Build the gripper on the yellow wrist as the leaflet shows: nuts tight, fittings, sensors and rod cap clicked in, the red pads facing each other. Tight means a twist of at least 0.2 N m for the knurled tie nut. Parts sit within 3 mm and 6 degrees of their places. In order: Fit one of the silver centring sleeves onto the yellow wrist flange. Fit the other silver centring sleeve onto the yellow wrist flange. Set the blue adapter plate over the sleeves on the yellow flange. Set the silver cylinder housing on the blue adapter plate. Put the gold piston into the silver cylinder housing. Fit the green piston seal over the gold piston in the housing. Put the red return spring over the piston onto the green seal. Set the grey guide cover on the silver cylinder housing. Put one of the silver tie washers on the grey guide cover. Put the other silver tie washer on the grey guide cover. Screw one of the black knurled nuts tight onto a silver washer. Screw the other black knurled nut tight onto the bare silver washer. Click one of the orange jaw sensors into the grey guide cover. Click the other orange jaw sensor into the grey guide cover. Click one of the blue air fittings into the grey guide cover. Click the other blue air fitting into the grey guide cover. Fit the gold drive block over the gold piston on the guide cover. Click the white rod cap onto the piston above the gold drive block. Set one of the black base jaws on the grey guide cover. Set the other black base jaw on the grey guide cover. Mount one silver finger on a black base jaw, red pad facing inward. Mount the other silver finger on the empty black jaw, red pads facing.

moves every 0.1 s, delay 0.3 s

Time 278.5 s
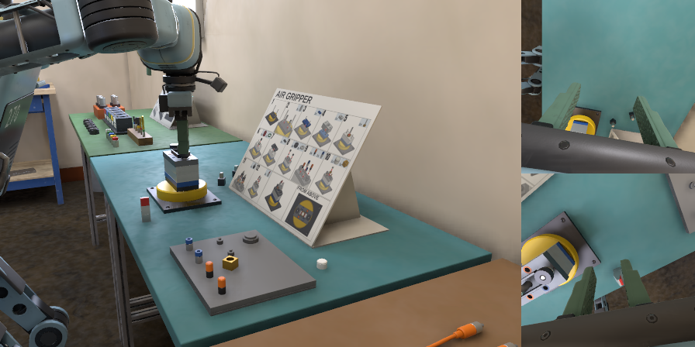C516 R459559484500600500513500401032e450492405 L423524604500600500590500544068e357498631

R516505449500502500500
R516507449500502500500e478507463
R516507449499503500500
R516506449
R516506448500502499500
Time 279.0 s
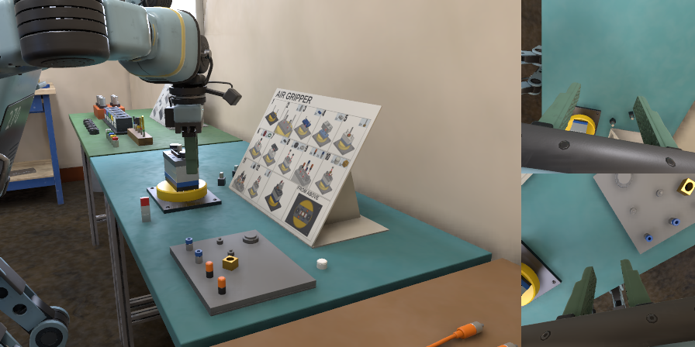C516 R467562459500600500510500400032e442496386 L422524604500600500590500544068e357498631

R515507449500502499500
R515507448499502500500e479506479
R516507449499502500500e480505483
R516508450500502500500e482507485
R515513452500502500500
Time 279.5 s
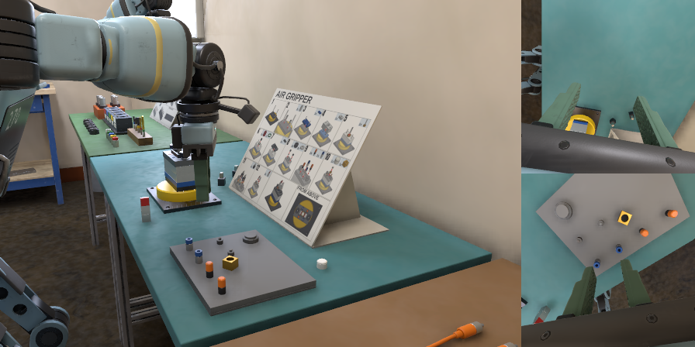C516 R476565431500600500506500400032e429501369 L422524604500600500590500544068e357499631

R510525466
R507531481
R503529491
R501521498
R500511500
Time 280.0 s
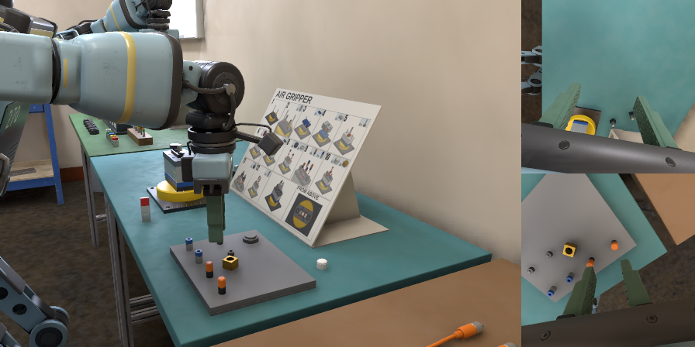C516 R484575405500600501503501400032e421506362 L422524604500600500590500544068e357498631

hold
hold
R500500501500501500500
hold
hold
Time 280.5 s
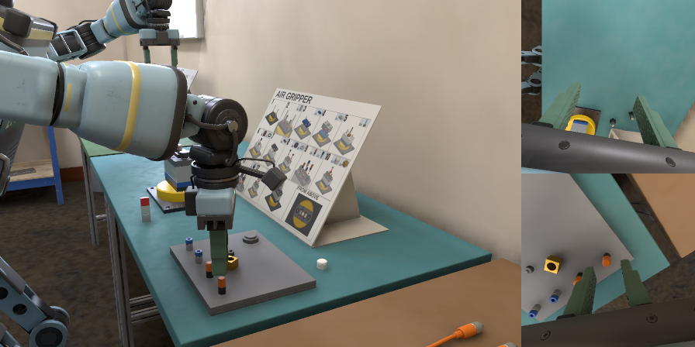C516 R484582404500600500503500400032e422508362 L422524604500600500590500544068e357498631

R500509501500500500490
R500518501
R500520501
R500514500
R500507500
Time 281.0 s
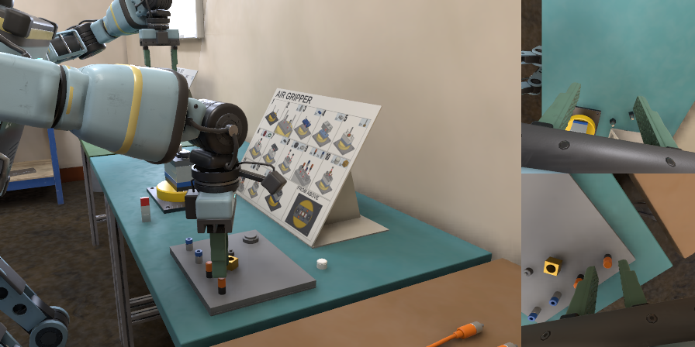C516 R484585404500600500502500400022e422508363 L422524604500600500590500544068e357498631

R500502500
hold
hold
R500500500500500500478
hold
hold
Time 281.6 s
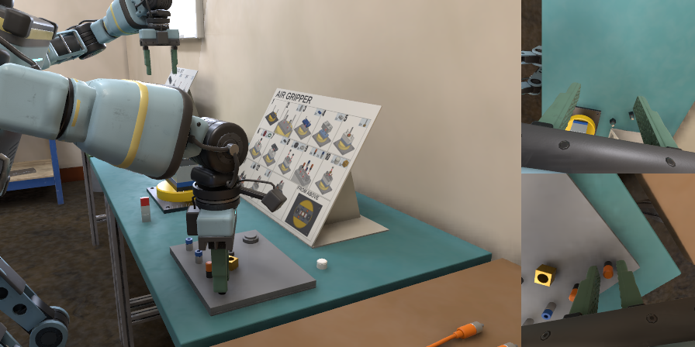C516 R484590404500600500502500400022e423510364 L422524604500600500590500544068e357498631

hold
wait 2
R500495500e499495499
R500487500
R499476503
R498466506
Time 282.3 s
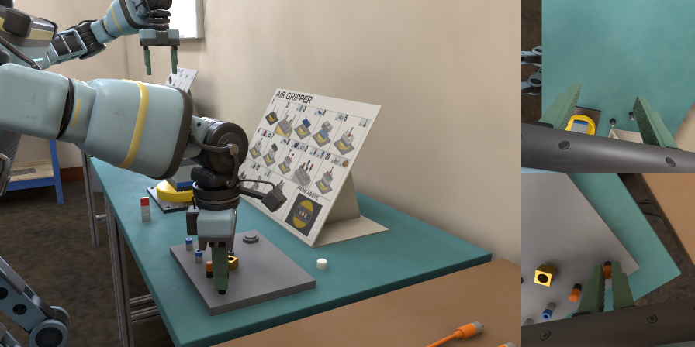C516 R484590404500600500502500400011e423510364 L422524604500600500590500544068e357498631

R494466517
R489472533
R485480544500501500500e511490509
R484485548e515489513
R483487549e517490515
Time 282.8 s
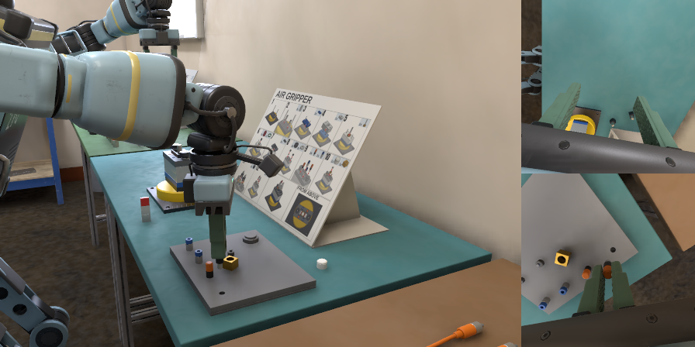C516 R483577408500600500502500400011e422506362 L422524604500600500590500544068e357499631

R483488549500501501500
R483488549
R484488549501501500500
R483488549501501500500e521488527
R483488549e522487532
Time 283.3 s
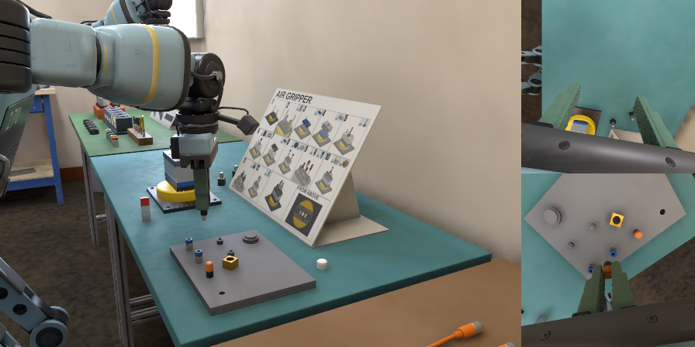C516 R474568433500600500500500400011e430501370 L422524604500600500590500544068e357499631

R483488549500501500500e521486534
R483488549e520488536
R484487549501501500500e518488539
R483488549501501501500e516489540
R483487549e514489543
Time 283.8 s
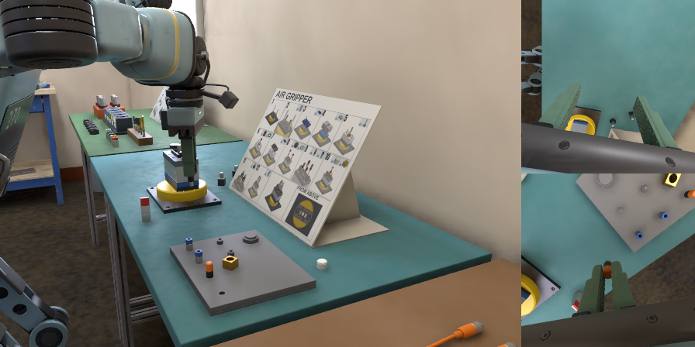C516 R463561463501600499498499400011e444493391 L422524604500600500590500544068e357499631

R483488549500501500500e512490545
R483488549e508489546
R483488548501501500500
R483487548
R483488549
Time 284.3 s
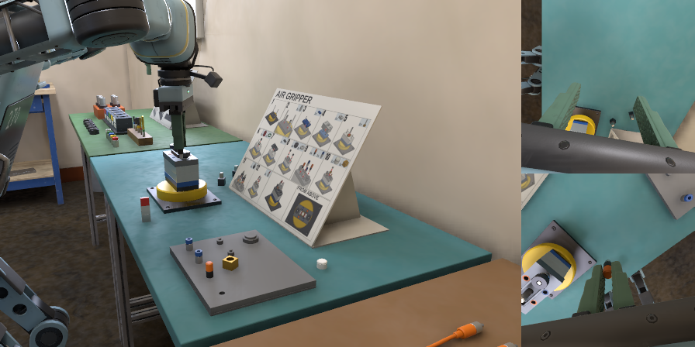C516 R455554487500600500496500400011e451488410 L422524604500600500590500544068e357498631

R483489549500501500500e496491550
R483491549
R486501541
R490520527
R496529514
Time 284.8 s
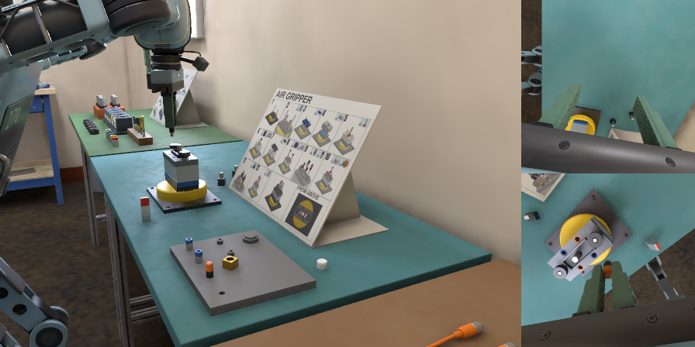C516 R445548513500600499495499400011e451484437 L423524604500600500590500544068e357498631

R499525505
R500515500
R500507499
R500502500500501500500
R500500500
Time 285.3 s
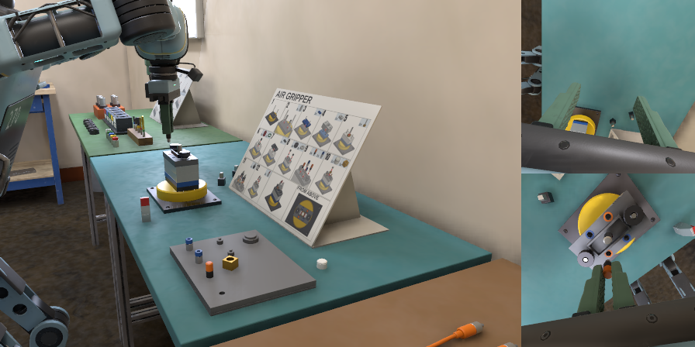C516 R440556527500600500494500400011e450489451 L423524604500600500590500544068e357498631

hold
R500504500
R500512500499500499500e500503502
R500516500e500504503
R500512500e500503503
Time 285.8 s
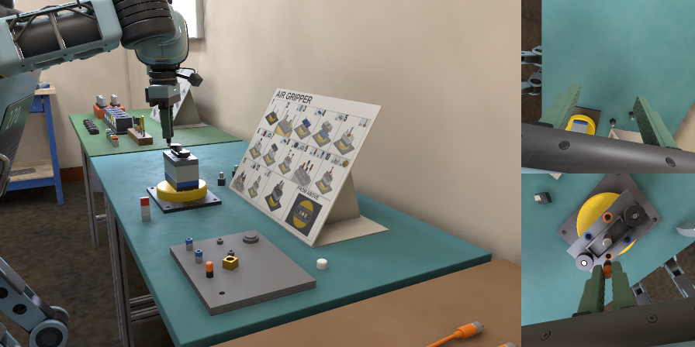C516 R440558527500600500493500400011e451490451 L422524604500600500590500544068e357498631

R500508500
hold
hold
hold
R500503500
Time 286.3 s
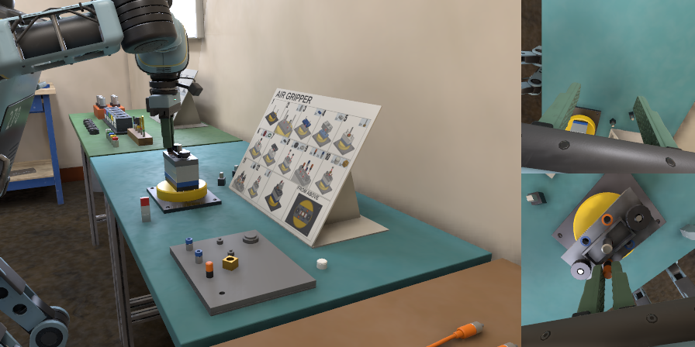C516 R440564527501600499493499400011e451491452 L422524604500600500590500544068e357499631

R500505500
R500506500
R500505500
hold
hold
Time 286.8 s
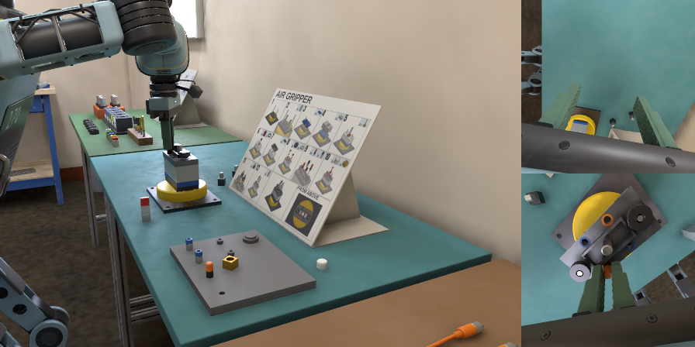C516 R440566526501600499493499400011e451492452 L422524604500600500590500544068e357498631

R500502500
R500500500
R500499500
hold
R500498500
hold
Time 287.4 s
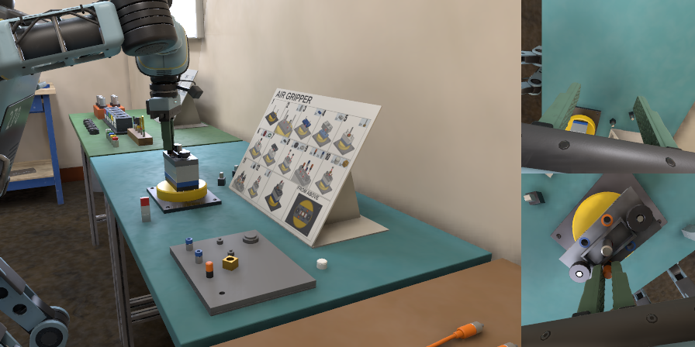C516 R440566526501600499493499400011e451492452 L423524604500600500590500544068e357499631

hold
R500498500500500499515
R500498500500500499506
hold
hold
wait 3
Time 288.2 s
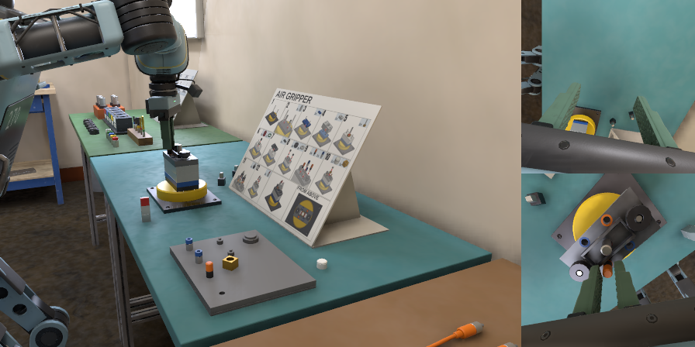C516 R440565526502600499493499400017e451492452 L422524604500600500590500544068e357498631

hold
R500495500
R500486500
R501475495
R503467487
R508472475500499501500e502484472
R514490460e505493459
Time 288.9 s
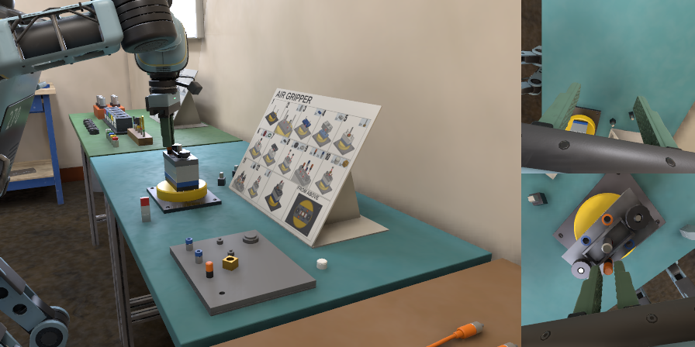C516 R440562527502600499493499400017e450491452 L422524604500600500590500544068e357499631

R517503450e506501450
R518509448500500500500e504505448
R518509448e500505448
R517509448e496506449
R517508448500499500500e493507449
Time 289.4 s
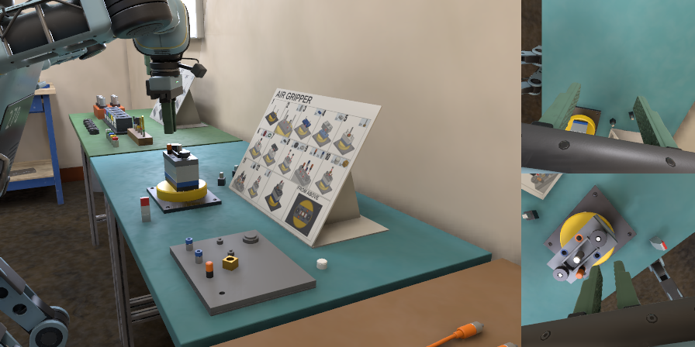C516 R447553507501600500494500400017e452486428 L423524604500600500590500544068e357498631

R517509448e490508451
R517509448e487509453
R517508448e483510454
R518508448e481510456
R517509448499499501500
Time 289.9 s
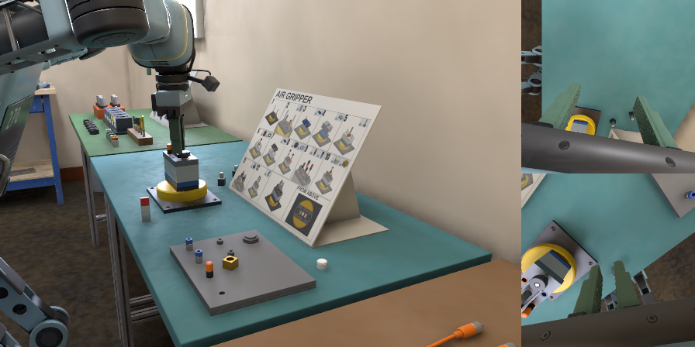C516 R457558479501600500495500400017e448490400 L422524604500600500590500544068e357499631

R517509448
R517508448
R517509447
R517509448e475509471
R517510449e476507475
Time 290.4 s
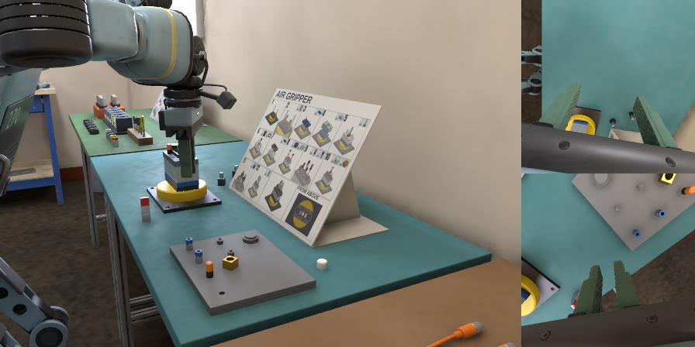C516 R466562453500600500496500400017e439496381 L422524604500600500590500544068e357499631

R518511450e479509480
R514519458499499500500e485511486
R510530471e491510492
R505534485e500509499
R502527495
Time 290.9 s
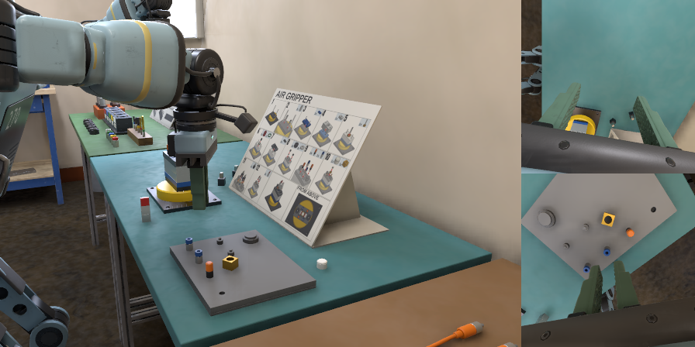C516 R475568425500600500496500400017e426502366 L422524604500600500590500544068e357499631

R500517500
R501505501
hold
R500500500
hold
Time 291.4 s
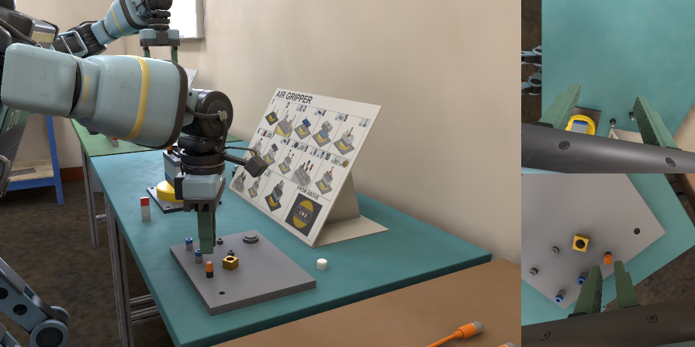C516 R478582417500600500497500400017e425506365 L422524604500600500590500544068e357499631

R500505500500500500505
R500515499
R500520499
R500517500
R500511500
hold
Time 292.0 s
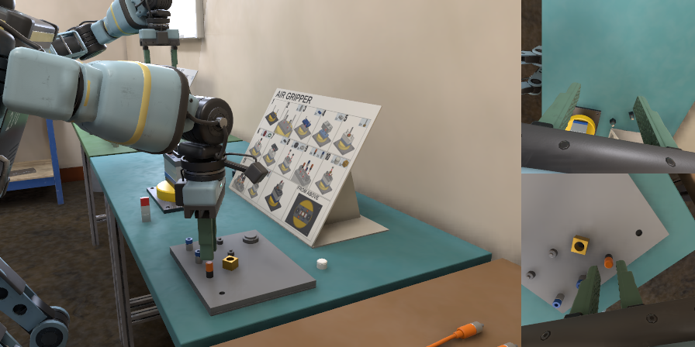C516 R478586416500600500497500400022e426507365 L422524604500600500590500544068e357499631

hold
hold
R500500500500500500478
hold
hold
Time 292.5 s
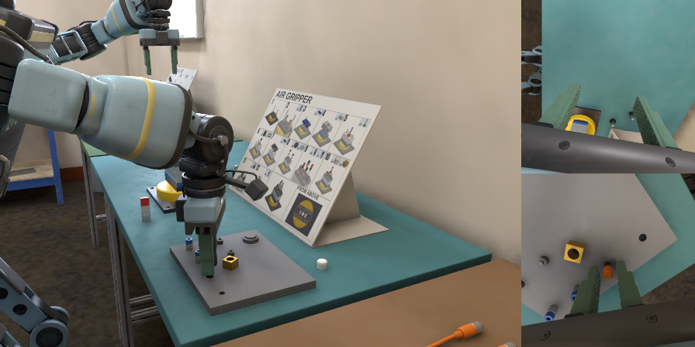C516 R478590416500600500497500400022e426508366 L422524604500600500590500544068e357499631

hold
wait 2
R500495500
R500487500
R499476504
R497465511e498489499
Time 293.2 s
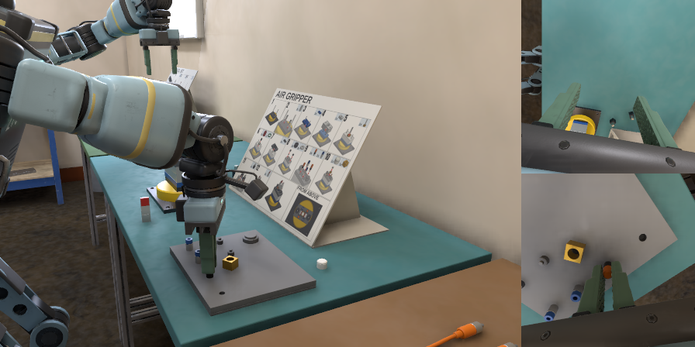C516 R478590416500600500497500400011e426508366 L422524604500600500590500544068e357499631

R495465523500501500500e505486505
R492472538
R490481547
R490483551
R489485550e524488528
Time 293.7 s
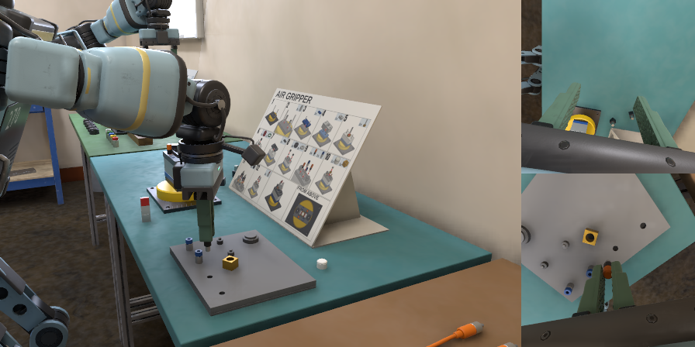C516 R477576422501600500497500400011e426504366 L422523604500600500590500544068e357498631

R489485550501500500500e522485529
R489485551501501500500
R489486550
R489486550
R490484550e518488539
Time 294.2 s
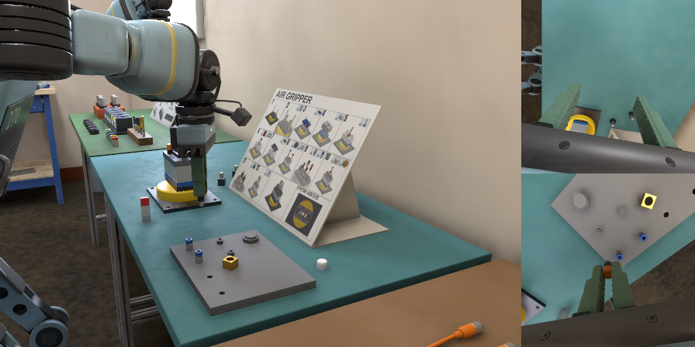C516 R471567448500600500496500400011e438497379 L422524604500600500590500544068e357498631

R489485550e515485540
R489485550501501500500e513487543
R490484551e511489544
R489485550e509491545
R489485550e505491545
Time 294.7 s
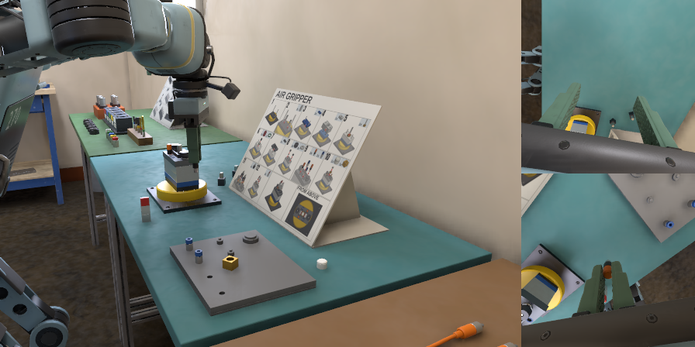C516 R465559475500600499495499400011e449491401 L422524604500600500590500544068e357499631

R489485549e502490546
R489486549
R489486550501501500500
R490499543
R494518530500500500500
